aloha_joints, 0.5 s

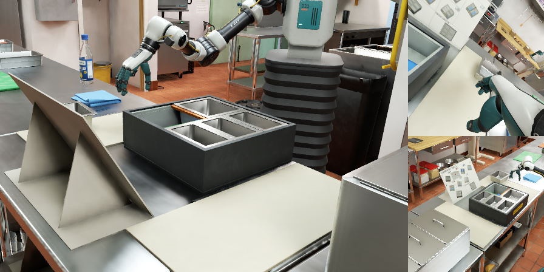R joints 26 42 84 19 -85 35, 498 -555 1038, -5 3 -100, 74 -67 -6, 74, tips 7 4 124, 21 101 125, 4 86 125, -13 101 122, -19 34 62. Torso joints 447. Base. Camera 1794 -21 1395, -91 -20 -35, -23 97 4
[0.453, 0.729, 1.469, 0.338, -1.475, 0.606, 0.78, 0.007, 0.004, 0.124, 0.021, 0.101, 0.125, 0.004, 0.086, 0.125, -0.013, 0.101, 0.122, -0.019, 0.034, 0.062, 0.447, 0.000, 0.000, 0.000]

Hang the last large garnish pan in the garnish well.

[0.453, 0.727, 1.474, 0.334, -1.480, 0.607, 0.78, 0.007, 0.004, 0.124, 0.021, 0.101, 0.125, 0.004, 0.086, 0.125, -0.013, 0.101, 0.122, -0.018, 0.033, 0.062, 0.447, -0.006, -0.098, 0.118]
